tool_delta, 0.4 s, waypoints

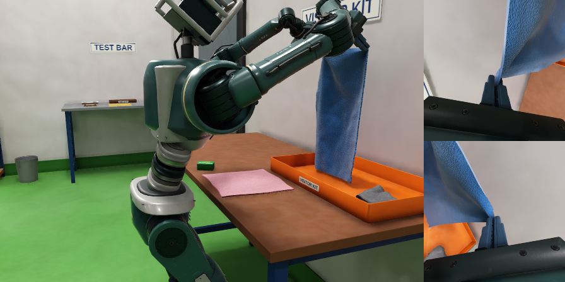R 517 -70 1240, 74 57 37, 59 -80 5, 2. L 441 -68 1484, 74 57 35, -60 80 -4, 3. Base. Camera 434, 0 20 98, 100 1 0

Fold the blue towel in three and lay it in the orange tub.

R492436482510501498498 L508565482490499499497 B500500500
